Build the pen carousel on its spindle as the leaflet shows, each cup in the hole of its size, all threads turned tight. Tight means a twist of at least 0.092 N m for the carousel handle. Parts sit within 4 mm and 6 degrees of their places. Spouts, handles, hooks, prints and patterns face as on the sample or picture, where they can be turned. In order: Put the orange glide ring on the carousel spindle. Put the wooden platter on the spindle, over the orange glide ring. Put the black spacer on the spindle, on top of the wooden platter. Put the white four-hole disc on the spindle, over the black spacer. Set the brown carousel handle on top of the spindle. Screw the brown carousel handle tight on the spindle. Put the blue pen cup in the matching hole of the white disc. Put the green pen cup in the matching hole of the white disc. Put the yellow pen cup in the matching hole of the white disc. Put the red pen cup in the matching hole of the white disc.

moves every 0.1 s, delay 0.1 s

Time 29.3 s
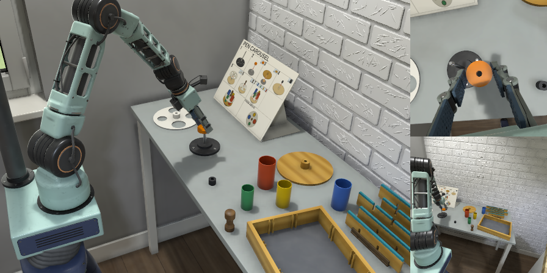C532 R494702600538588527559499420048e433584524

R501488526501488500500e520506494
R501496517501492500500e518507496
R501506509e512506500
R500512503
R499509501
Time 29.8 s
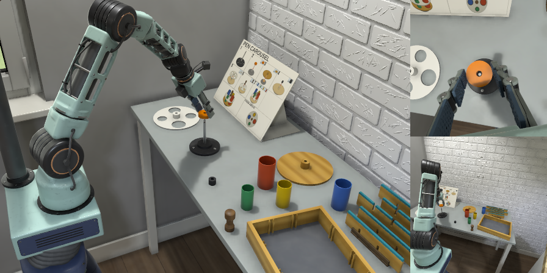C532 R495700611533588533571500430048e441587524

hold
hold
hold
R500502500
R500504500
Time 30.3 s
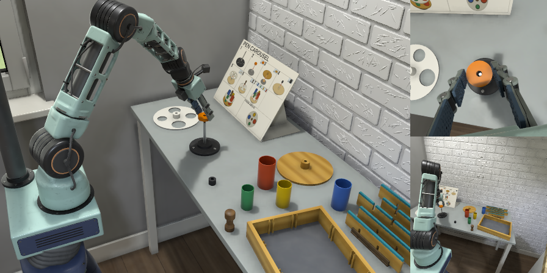C532 R495702611533588533571500430048e441587524

R500507500
R500509500
R500511499
R500513500
R499520500
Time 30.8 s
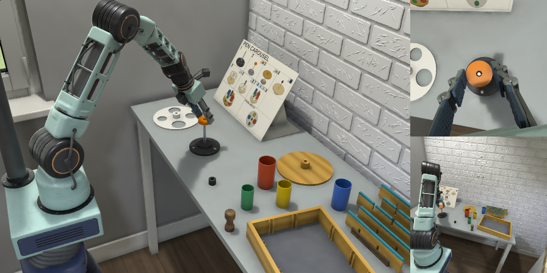C532 R495707611533588533571500430048e442589527

R500526500
R500529500
R500530500
R500529500
R500527500
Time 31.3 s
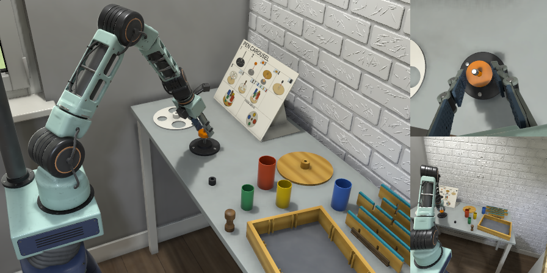C532 R495722610533588533571500430048e442595536

R500520500
R500513500
R500506500
hold
hold
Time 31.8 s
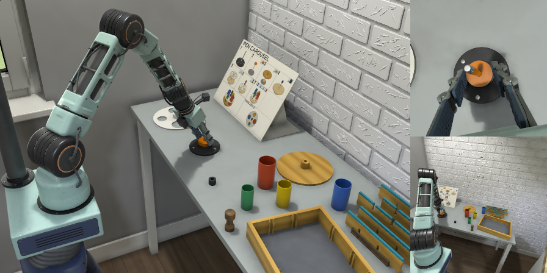C532 R495728611533588533571499430048e441599541

R500500499500500500517
hold
R500500500
hold
hold
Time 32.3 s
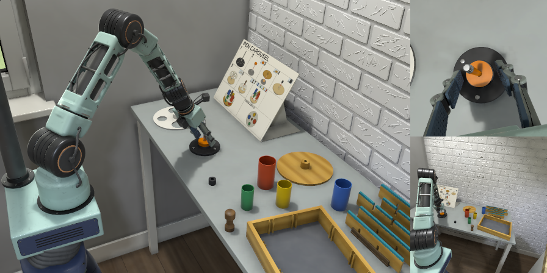C532 R495728610533588533571499430065e441598541

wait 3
R499493500
R498484499
R497471497
R497460495
R498453493
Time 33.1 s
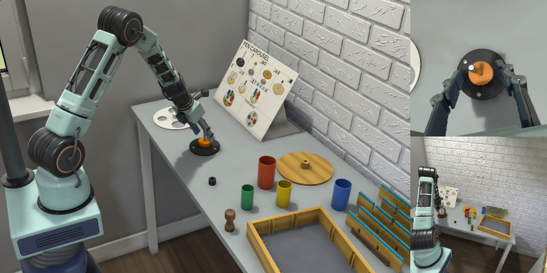C532 R494719610534588534571500430065e441592532

R501452492500501500500e495480467
R512460489500503500500e497486474
R524472487500504500500e503493481
R538488484500506500500
R545501482501507500497
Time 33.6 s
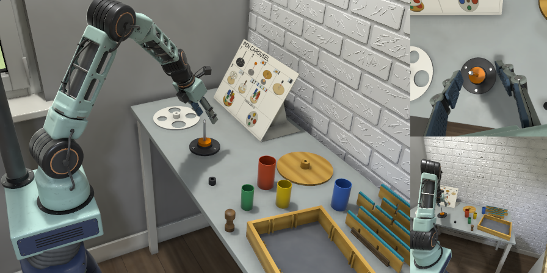C532 R501699604536588532568499427065e442586520

R548509482501507499500
R549510482501507498495
R547511483500507498500
R548511482500508499500
R546511483501508499500
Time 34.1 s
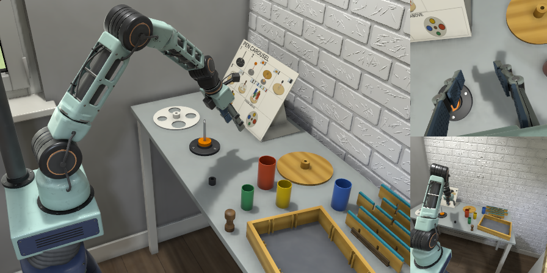C532 R526704594541587527557499418060e454593519

R547511482501507498497
R547511483501507498500e524520496
R547511483501508498500
R548511482501508498500
R546511483500507499497
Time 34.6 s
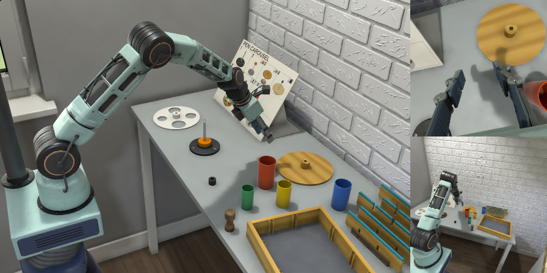C532 R552710584546586522545499411057e467605518

R547511483500507499500
R546511483501507498500
R539511485501506498500
R530511490500504498500
R518513496500502499500
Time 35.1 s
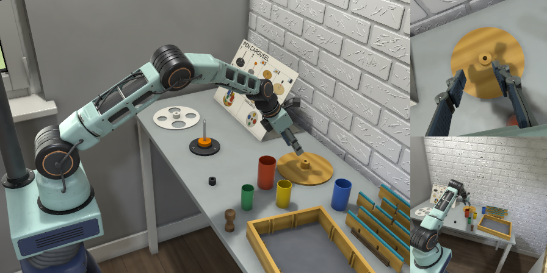C532 R575716576550585517534499406054e477620517

R509515499
R504509500
R501503501
hold
hold
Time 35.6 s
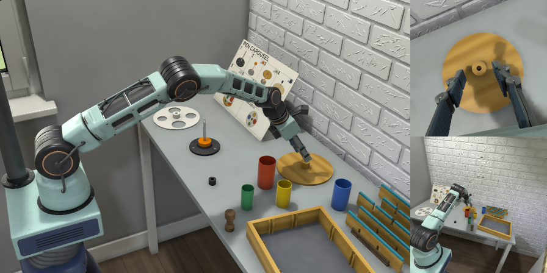C532 R579721575550585517533499406054e479624517

R501505500
R503512501
R505519502
R506520503
R505518502
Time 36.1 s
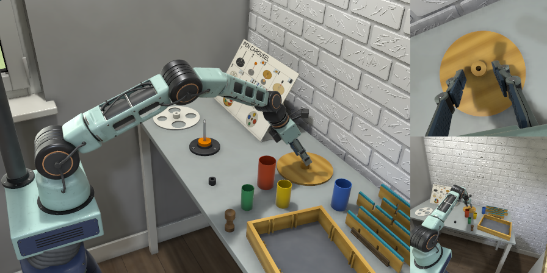C532 R580727576550585517533499406054e481630519

R504512502500501499486
R502506501
R500503501
hold
hold
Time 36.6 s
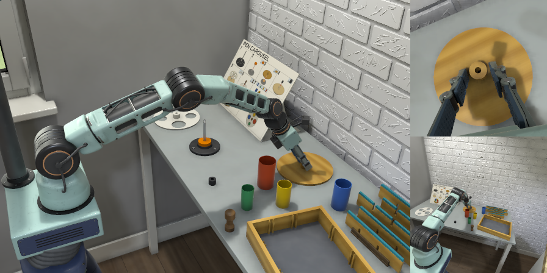C532 R582732577551584516532499405040e482633520

R500500499500500500485
hold
hold
hold
hold
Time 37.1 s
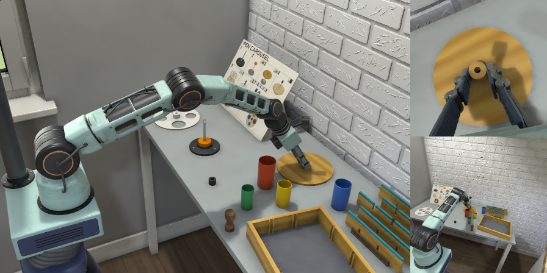C532 R582732576551584516532499405030e482633520

R500500500500499500492
hold
R500499500500500500500
hold
R500498501
R500492500
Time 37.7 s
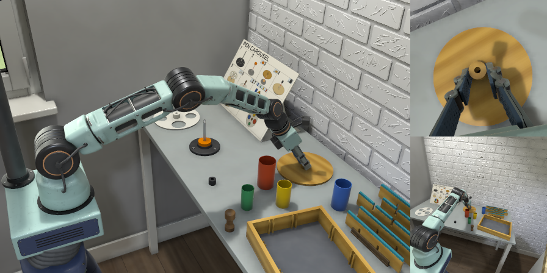C532 R582732576551585516533499406030e482633520

R500484499
R500470499
R499459500
R497451501
R492451503500498500500
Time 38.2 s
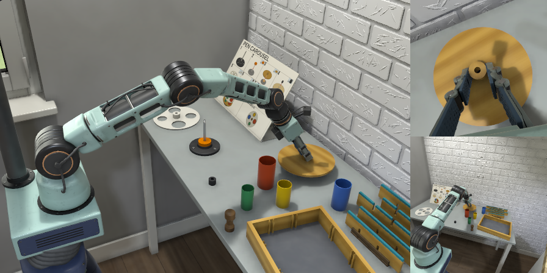C532 R581717576551585516533499406030e479623517

R480457507500496500500
R468467512500494500500
R458479517500492500500
R453489518500491501500
R451495518500491501500
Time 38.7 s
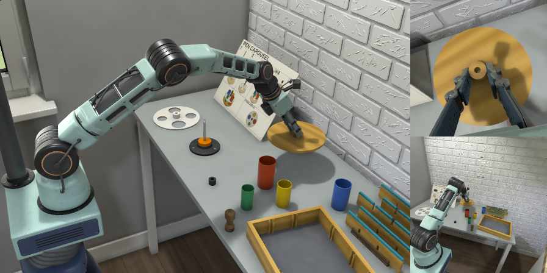C532 R566700582549584522542499409030e470606513

R452496518500490500500
R452497519500490500500
R450497519500491501500
R451497519500491501500
R452497518500491501500
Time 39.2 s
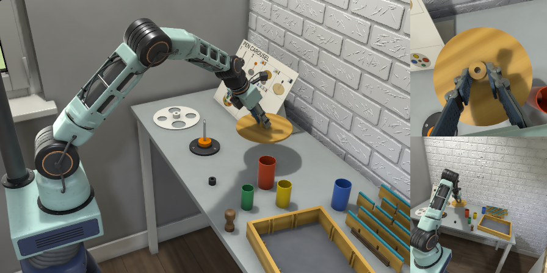C532 R540698592545584530557499418030e459595512

R451497519500490501500
R452497518499490500500
R452496518499491500500
R451496518500491500500
R453497517500491501500
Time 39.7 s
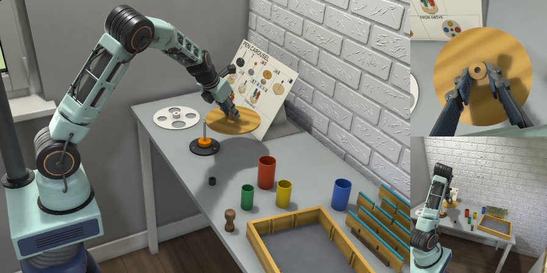C532 R514696602539585537571499429030e448587513

R455498517500491501500
R464500513500493500500
R474504510500495500500
R488509505500497501500
R496514501
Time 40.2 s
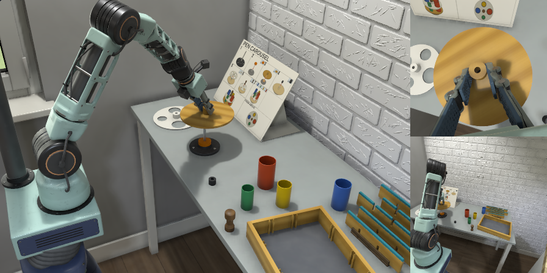C532 R494696609533585542579499439030e443585516

R500510500
hold
hold
hold
hold
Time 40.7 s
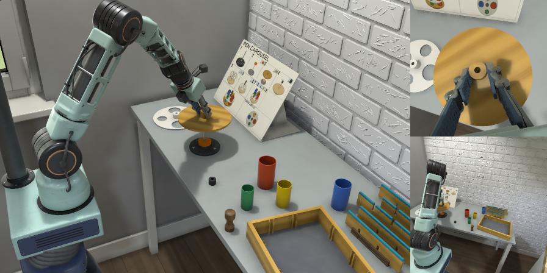C532 R494700610532585542580499439030e444586517

hold
R500502499
R499505499
R499508500
R499510500
R500514500
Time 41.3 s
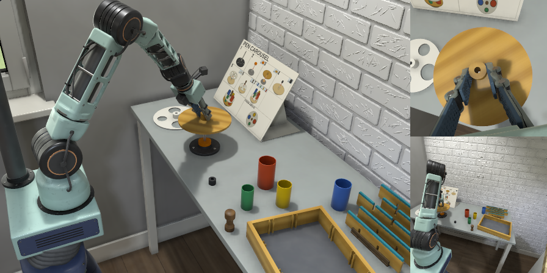C532 R494703609532585542579499439030e444587519

R500518500
R500524500
R500528500
R500531499
R500529500
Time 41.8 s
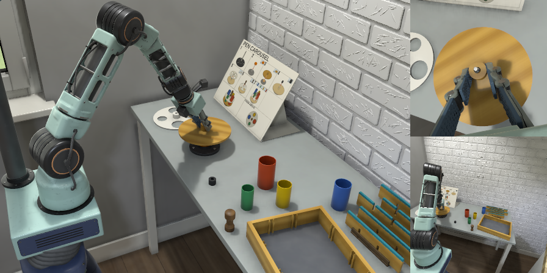C532 R494717609532585542580500439030e443592530

R500522500
R500513500
hold
R500501500
hold
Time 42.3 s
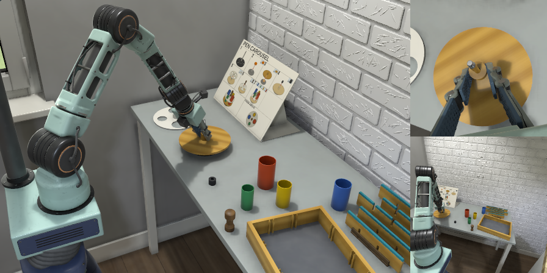C532 R494723609533585542579499439030e438595538

hold
R500500499500500500518
hold
hold
hold
hold
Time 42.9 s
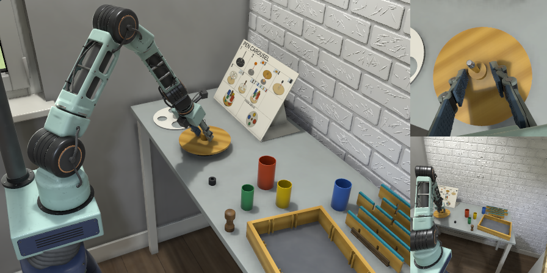C532 R494723609533585542579499439048e438595538

hold
R499494499
R497486497
R496479490
R497478483
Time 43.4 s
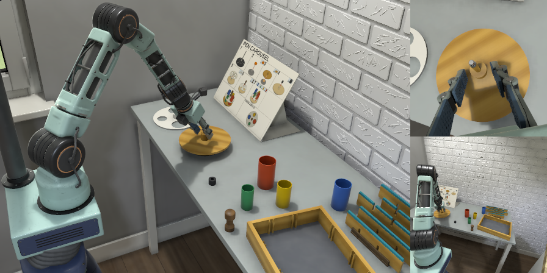C532 R493718607533585542579499439048e439591532

R499486472
R502496462500499500500
R504502456
R505504453501499500500
R505504452e493492491
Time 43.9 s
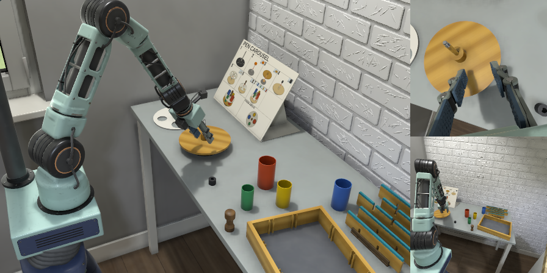C532 R494715587533584543580500440048e434584524

R506504450500499499500e499493486
R506504451e502494484
R505504452500499500500e504496484
R505503455500499500500
R505504457500499500500
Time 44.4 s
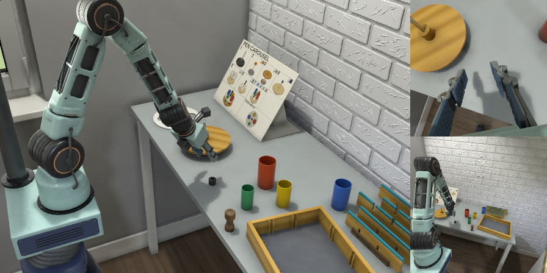C532 R497717561533583545581500442048e435581516

R504506467
R504508480
R503512491
R503513500
R502509502
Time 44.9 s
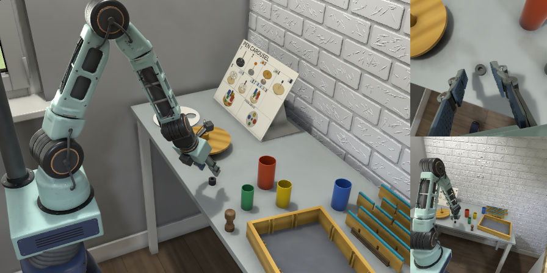C532 R499721551532583545582500442048e440583516

hold
hold
R501505501
R502512503
R503519505
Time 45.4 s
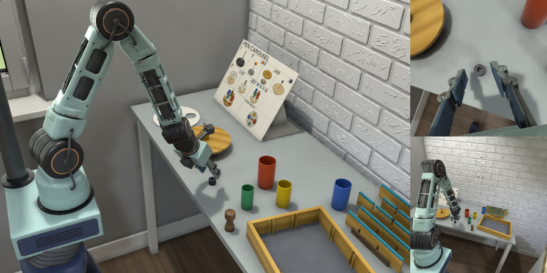C532 R499725552532583545581500442048e442586518

R503521505500499500500
R503518504
R502513503500500500486
R501507502
hold
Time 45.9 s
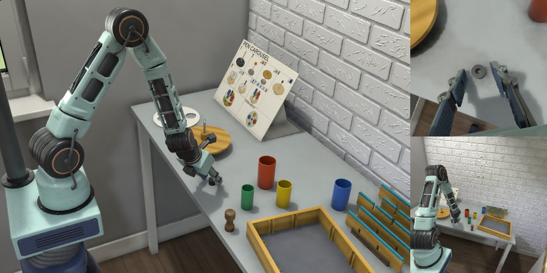C532 R501733554532583545582500443041e448592525

hold
R500500500500500500485
hold
hold
hold
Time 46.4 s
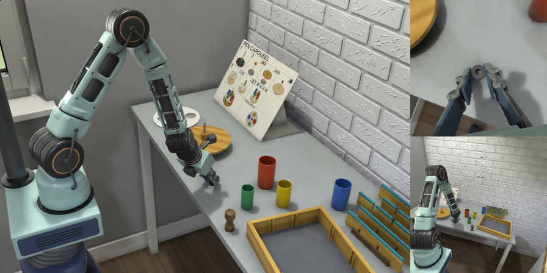C532 R501733554532583545582500443024e448592525

hold
R500500500500500500493
R500500500500500500504
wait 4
R500493500
R500484501
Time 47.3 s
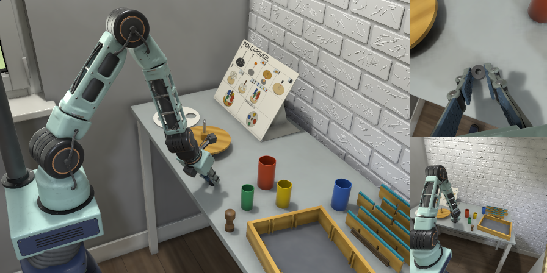C532 R501733554532583545582500443024e447591524

R499477508
R497475517500499500500
R496475530500498500500
R495476540500498500500
R495477544500498500500
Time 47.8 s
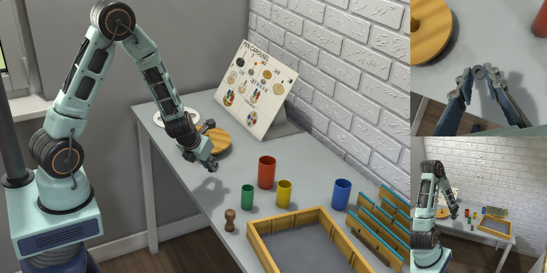C532 R499720563531583545583500444024e438584519

R494477545
R495476545501498500500
R495476544501498500500e490498505
R496477542501498500500e481499518
R494477544500498500500e476501524
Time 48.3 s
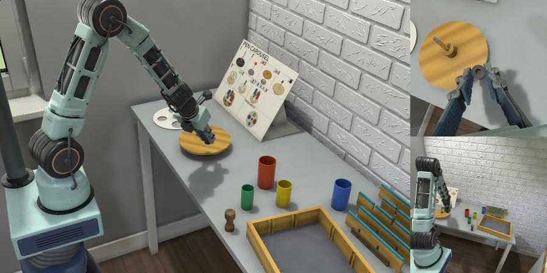C532 R497708587530583547585500447024e432582521

R494478542
R495479538500499500500
R496485532
R497494523
R498504512
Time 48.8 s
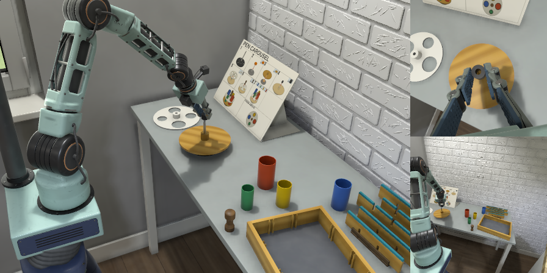C532 R495698608528583547586499449024e422584532

R500511504
R500510500
hold
R500500499500499500500
hold
